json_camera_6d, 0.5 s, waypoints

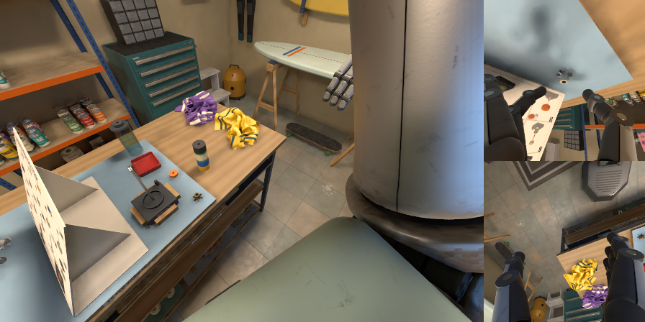R 288 -175 444, 0 67 75, -87 37 -33, 126, tips 0 -75 145, 23 74 147, 0 74 147, -23 74 147. L -715 230 459, 2 15 99, -100 -4 2, 58, tips 0 39 145, 23 -101 130, 0 -37 147, -23 -102 129. Base. Camera 578, 0 -66 -75
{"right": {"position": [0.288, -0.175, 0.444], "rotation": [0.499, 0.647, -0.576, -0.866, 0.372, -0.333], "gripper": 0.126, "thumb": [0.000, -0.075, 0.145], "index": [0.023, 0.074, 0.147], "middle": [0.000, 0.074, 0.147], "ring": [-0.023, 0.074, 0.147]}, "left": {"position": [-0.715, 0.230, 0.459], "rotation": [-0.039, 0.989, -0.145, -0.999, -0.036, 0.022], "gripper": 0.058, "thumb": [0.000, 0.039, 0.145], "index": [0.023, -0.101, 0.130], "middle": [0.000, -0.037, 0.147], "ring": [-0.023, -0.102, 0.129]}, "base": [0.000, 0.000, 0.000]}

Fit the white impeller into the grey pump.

{"right": {"position": [0.287, -0.176, 0.445], "rotation": [0.499, 0.647, -0.576, -0.866, 0.372, -0.333], "gripper": 0.126, "thumb": [0.000, -0.075, 0.145], "index": [0.023, 0.074, 0.147], "middle": [0.000, 0.074, 0.147], "ring": [-0.023, 0.074, 0.147]}, "left": {"position": [-0.714, 0.238, 0.498], "rotation": [-0.259, 0.959, -0.118, -0.953, -0.234, 0.192], "gripper": 0.018, "thumb": [0.000, 0.017, 0.145], "index": [0.023, -0.103, 0.129], "middle": [0.000, -0.015, 0.147], "ring": [-0.023, -0.102, 0.129]}, "base": [0.000, 0.000, 0.000]}
